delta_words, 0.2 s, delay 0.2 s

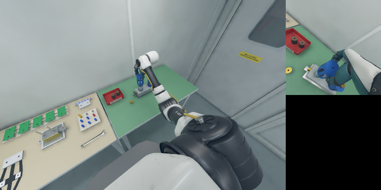R -24 494 609, 1 100 0, -61 0 79, 52, tips 15 12 125, 24 79 125, 6 79 125, -10 42 56, -22 42 51. Base. Head -34 50. Camera 701, 0 77 64, 100 0 0

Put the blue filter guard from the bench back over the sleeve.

R right 1 down 15 tipaway 0 close 15t501521497i499490499m500489498r500500500l501499501 B500500500
